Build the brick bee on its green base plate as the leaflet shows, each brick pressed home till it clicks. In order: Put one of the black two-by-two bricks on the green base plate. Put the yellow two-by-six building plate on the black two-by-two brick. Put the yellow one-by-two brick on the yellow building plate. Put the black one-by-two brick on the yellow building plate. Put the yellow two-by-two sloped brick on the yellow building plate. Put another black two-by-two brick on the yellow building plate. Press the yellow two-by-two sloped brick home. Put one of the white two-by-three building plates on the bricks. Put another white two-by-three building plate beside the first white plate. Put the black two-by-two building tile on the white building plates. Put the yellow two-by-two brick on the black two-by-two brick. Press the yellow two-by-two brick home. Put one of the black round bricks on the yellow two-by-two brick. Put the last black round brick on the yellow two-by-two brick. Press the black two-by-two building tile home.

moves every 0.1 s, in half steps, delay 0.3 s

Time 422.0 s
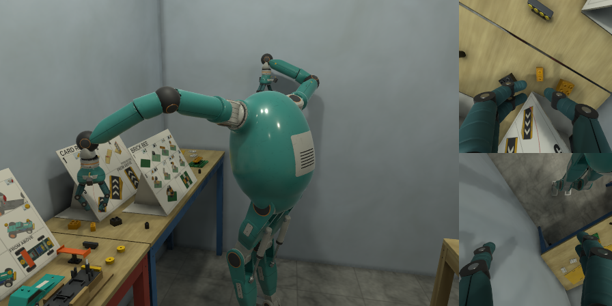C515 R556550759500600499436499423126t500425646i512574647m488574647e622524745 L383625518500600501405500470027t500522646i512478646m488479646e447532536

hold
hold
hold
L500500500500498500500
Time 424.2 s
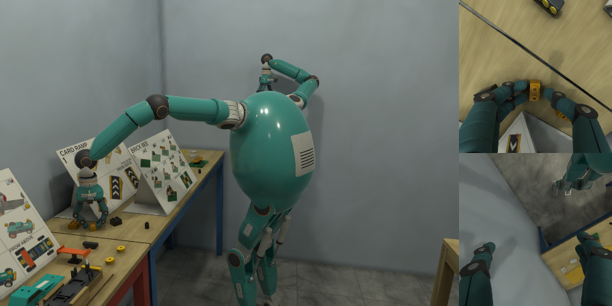C515 R556550759500600499436499423126t500425646i512574647m488574647e622524745 L382640516500600500407500464024t500521646i512479646m488480646e438539543

Lt500486494i500510496m500511496
Lt500478488i500516492m500517492
Lt500482491i500515493m500515494
L500498500t500482492i500515493m500515494
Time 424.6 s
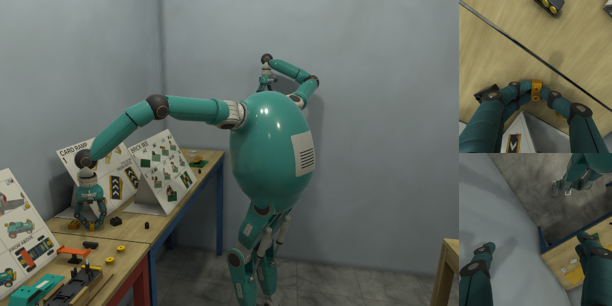C515 R556550759500600499436499423126t500425646i512574647m488574647e622524745 L382640516500600500407500464013t500516646i512487647m488486647e438539543

L500494500i500516494
L500484500t500482491i500516493m500516493
L500474500
L501468498
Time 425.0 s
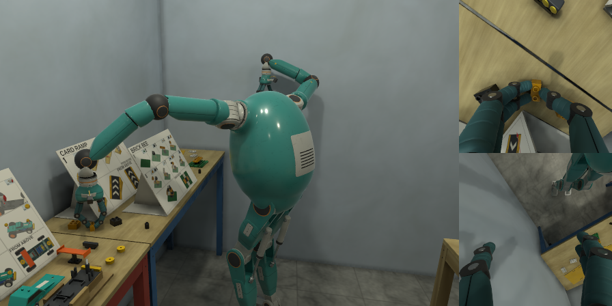C515 R555550759500600499436499423126t500425646i512574647m488574647e622524745 L382640516500600500407500464010t500514645i512487646m488487646e438539543

L500466500
L500474500
L500488500
hold
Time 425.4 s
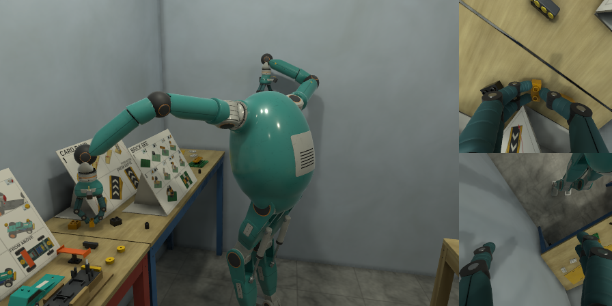C515 R556550759500600499436499423126t500425646i512574647m488574647e622524745 L382635516500600500407500464010t500514645i512487646m488487646e440536541

L500500500
hold
L500488500
L500470500
L500444500
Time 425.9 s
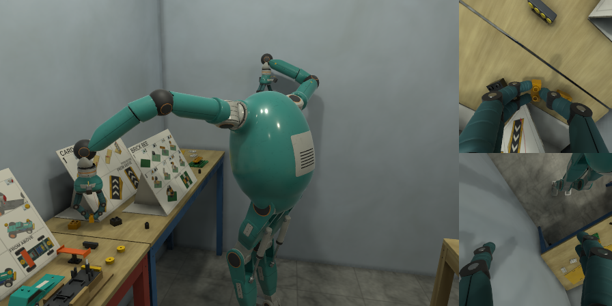C515 R555550759500600499436499423126t500425646i512574647m488574647e622524745 L382631516500600500407500464010t500514645i512487646m488487646e442534539

L502418501
L504406515500504500500
L507406536500508500500
L510428563501516498500
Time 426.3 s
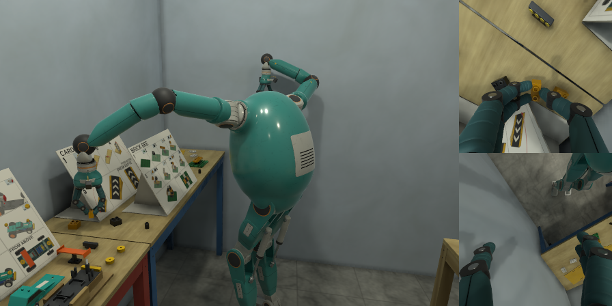C515 R555550759500600499436499423126t500425646i512574647m488574647e622524745 L382625516500600500407500464010t500514645i512487646m488487646e445532537

L512460588499526497500
L514486607498530499500
L515498612500532500500
L515502612503532499500
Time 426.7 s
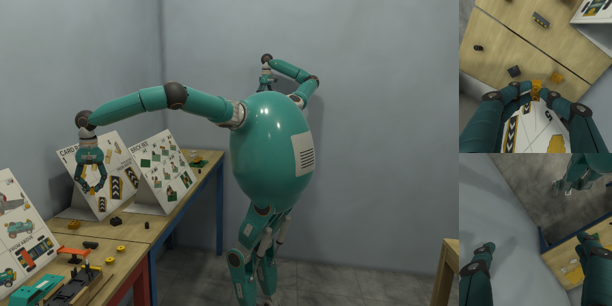C515 R556550759500600499436499423126t500425646i512574647m488574647e622524745 L383606523500600500405500470010t500514645i512487646m488487646e455527531

L515504612501532498500
L516502611501530498500
L516502611501530498500
L515502612503532499500
